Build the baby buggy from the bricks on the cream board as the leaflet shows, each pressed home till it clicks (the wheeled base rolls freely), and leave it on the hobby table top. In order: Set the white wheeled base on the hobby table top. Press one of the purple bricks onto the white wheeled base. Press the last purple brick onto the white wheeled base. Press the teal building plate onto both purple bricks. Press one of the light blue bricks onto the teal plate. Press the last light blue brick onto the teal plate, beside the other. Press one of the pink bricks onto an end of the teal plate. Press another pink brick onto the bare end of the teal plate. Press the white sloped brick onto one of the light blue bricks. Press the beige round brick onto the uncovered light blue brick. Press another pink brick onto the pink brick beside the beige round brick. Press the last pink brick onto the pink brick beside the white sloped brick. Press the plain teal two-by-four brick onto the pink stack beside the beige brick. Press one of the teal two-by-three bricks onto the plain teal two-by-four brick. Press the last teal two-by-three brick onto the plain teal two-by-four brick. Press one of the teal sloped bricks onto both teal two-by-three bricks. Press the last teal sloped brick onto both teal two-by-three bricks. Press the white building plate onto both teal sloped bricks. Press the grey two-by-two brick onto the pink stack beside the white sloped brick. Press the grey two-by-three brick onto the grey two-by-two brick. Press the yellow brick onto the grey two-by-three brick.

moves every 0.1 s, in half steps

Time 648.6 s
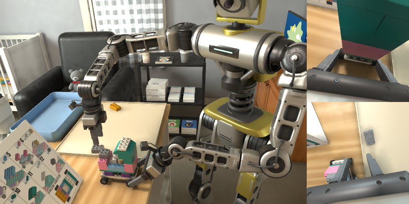C528 R436647450500600500510500600044e458571515 L471667421425564513518500598089e581630392

R474568563500492500500
R476558556500494500500
R480546546501494502500
R488526526
R496510508
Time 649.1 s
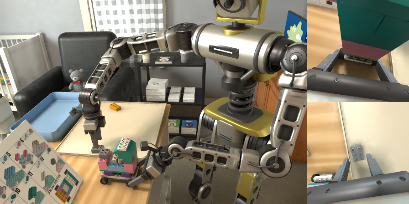C528 R432659461500600500505500600044e460576522 L471667421425564513518500598089e581630392

hold
hold
hold
R498518501
R498534501
R498538501
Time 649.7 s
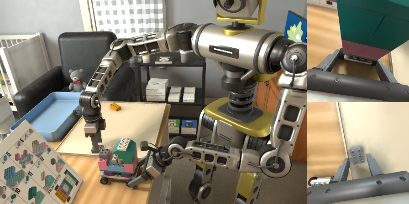C528 R432663461500600500505500600044e460577521 L471667421425564513518500598089e581630392

R499532498
R500520500
R500508500
R498502501
R500502500499500498460
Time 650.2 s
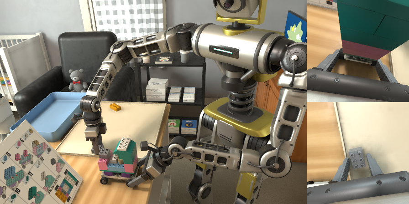C528 R432667461500600500505500600044e460580519 L471667421425564513518500598089e581630392

R500500500499500498460
R500500500500500500461
hold
R499498498
R503480490
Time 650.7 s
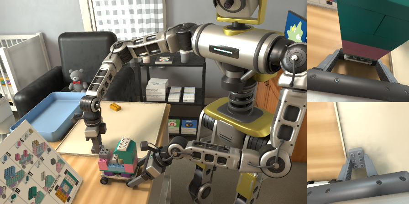C528 R432666461500600500505500600030e460579519 L471667421425564513518500598089e581630392

R508460480500502500500
R512442468500506500500
R516432458502508499500
R519424448502508499500
R522424445500508500500
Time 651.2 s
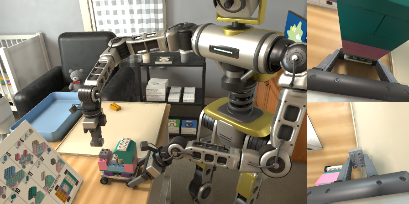C528 R436649451500600500511500599030e459574517 L471667421425564513518500598089e581630392

R524424442499508498500e491466469
R525428440499508498500e491470459
R527450428500508500500
R532476420500506500500
R530498425500506500500
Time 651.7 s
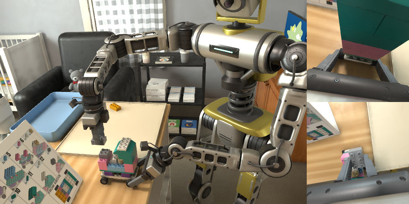C528 R444636432500600500517500599030e457569504 L471667421425564513518500598089e581630392

R524508438500506500500
R513510465
R504504488
hold
hold
hold
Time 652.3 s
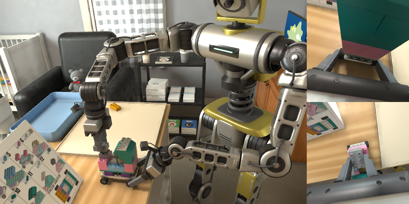C528 R446637426500600500519500598030e457570496 L471667421425564513518500598089e581630392

R498508501
R498512501
R500512500
R500508500
R500510500
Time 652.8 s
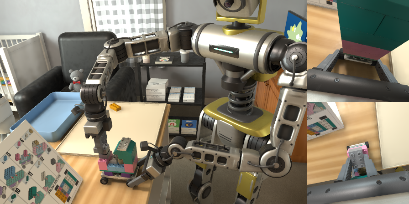C528 R446639426500600500519500598030e458571496 L471667421425564513518500598089e581630392

R500512500
R498518501
R498526501
hold
R500522500
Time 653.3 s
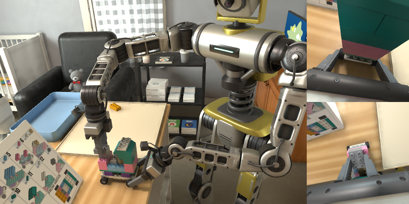C528 R446640426500600500519500598030e458572496 L471667421425564513518500598089e581630392

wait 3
R500512500
R500502500
R500500500
R500500500500500500514
hold
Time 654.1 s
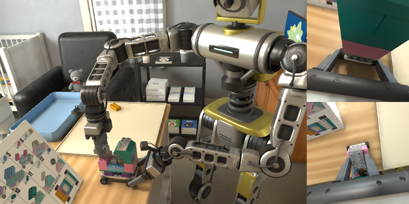C528 R446640426500600500519500598044e458572496 L471667421425564513518500598089e581630392

hold
hold
R498496501500500500534
R498476507
R498458518500496500500
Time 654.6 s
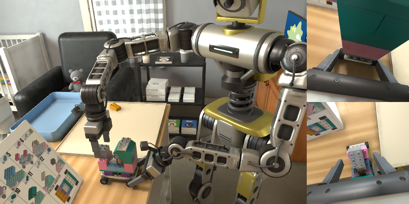C528 R446638427500600500519500598078e457571497 L471667421425564513518500598089e581630392

R496462553500488500500
R494480588500480500500
R492498607499476498500
R491512610499476498500
R491522610502476499500
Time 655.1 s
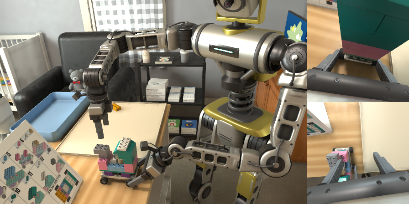C528 R445634448500600499502501600078e458568519 L471667421425564513518500598089e581630392

R493526609502476499500e527496590
R493528609502476499500e533490590
R493528609500476500500
R493528609500476500500
R491528610500476500500
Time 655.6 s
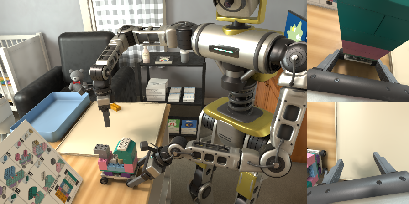C528 R443641478500600500480500598078e468567543 L471667421425564513518500598089e581630392

R491526610500474500500
R491528610502474499500
R493528609502476499500
R493528609500476500500
R492526612500476500500
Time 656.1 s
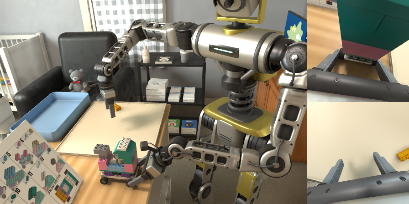C528 R441648507500600500458500591078e481564559 L471667421425564513518500598089e581630392

R491526610500476500500
R491526610500474500500
R493528609500474500500
R493526609500476500500
R494526605500476500500e523498515
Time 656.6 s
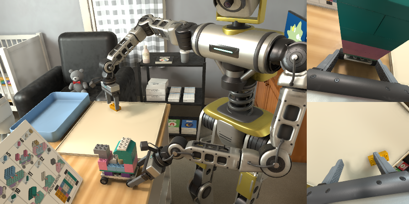C528 R438655536500600500439501579078e491561566 L471667421425564513518500598089e581630392

R493522592500478500500
R495518572501482502500
R496510542
hold
R498500501502500499500
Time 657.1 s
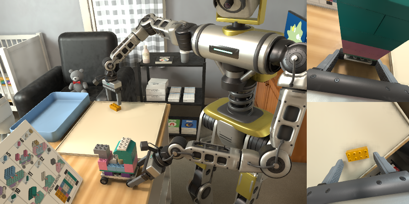C528 R437659552500600500430500571078e493561568 L471667421425564513518500598089e581631392

R499500498
hold
R499504498
R499520498
R500536500
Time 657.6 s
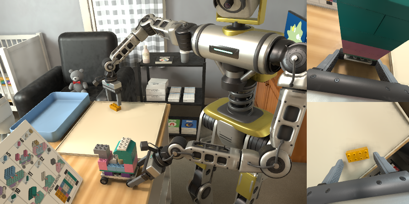C528 R437660552500600500430500571078e492561567 L471667421425564513518500598089e581631392

R500540500
R500534500
R500520500
R500508500
hold
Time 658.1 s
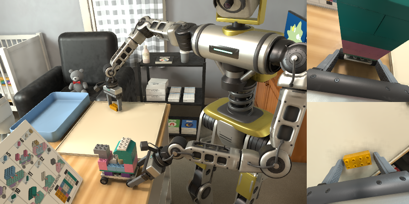C528 R437667552500600500430500571078e488563565 L471667421425564513518500598089e581631392

hold
R498500501500500500460
R498500501500500500460
R499500498500500500460
R499500498500500500490
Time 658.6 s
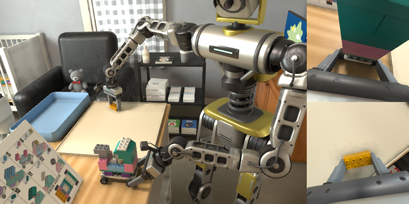C528 R437667552500600500430500571062e488563565 L471667421425564513518500598089e581631392

R499498498500500500490
R501482485500504500490
R502462465500510500500
R501454438500518500500
R501458416499522498500
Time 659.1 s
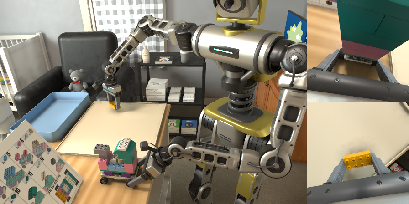C528 R438661545500600500435500576062e491562566 L471667421425564513518500598089e581631392

R501464399499524498500
R504468394500524500500
R505470392500524500500
R505472392500524500500
R503472392500524500500
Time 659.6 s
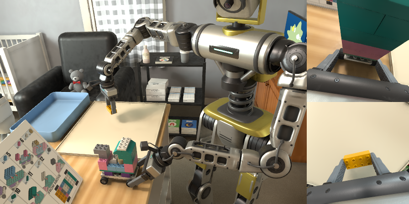C528 R439652517500600500453500588062e485564562 L471667421425564513518500598089e581631392

R504472394500524500500e456512461
R504472394499524498500e451508454
R503470392497524499500e450504450
R503472392498524501500
R504470394500522500500
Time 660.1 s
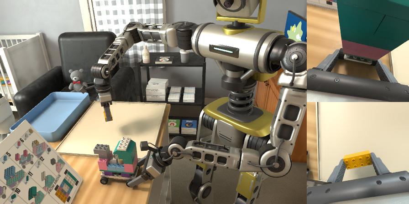C528 R440644489500600500473500596062e472566549 L471667421425564513518500598089e581630392

R506472394500522500500
R503472392500524500500
R503470392500524500500
R503470392500524500500
R504470394498524501500e469494409
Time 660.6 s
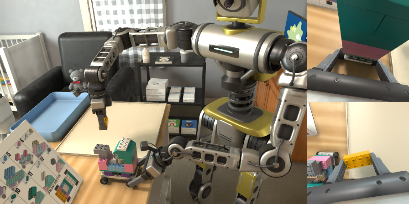C528 R441636460500600500495500600062e461567528 L471667421425564513518500598089e581630392

R504474394498526501500e475490409
R503480392500524500500
R504490394500520500500
R503500405500518500500
R504510424498516501500
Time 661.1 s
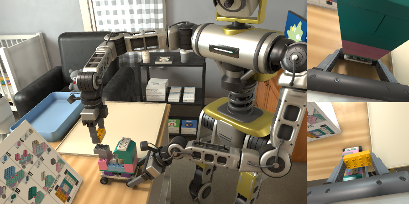C528 R443632432500600501515499599062e457567502 L471667421425564513518500598089e581630392

R502508454498510501500
hold
hold
hold
hold
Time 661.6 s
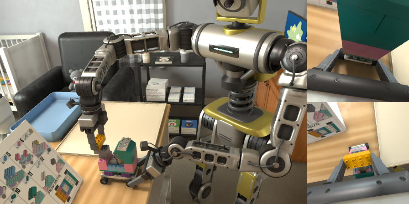C528 R443633427500600500519500598062e457568497 L471667421425564513518500598089e581630392

hold
R498508501
R500512500
R500514500
R500510500
R500510500
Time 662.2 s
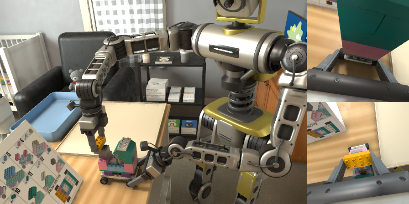C528 R443635427500600500519500598062e457569497 L471667421425564513518500598089e581630392

R500512500
R500520500
R500526500
R500524500
hold
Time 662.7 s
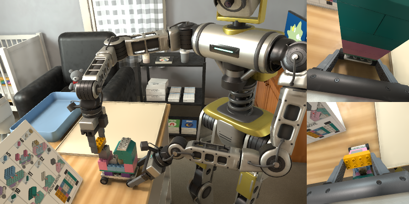C528 R443636427500600500519500598062e457569496 L471667421425564513518500598089e581630392

hold
R500512500
R500502500
R500500500
R500500500500502500514
hold
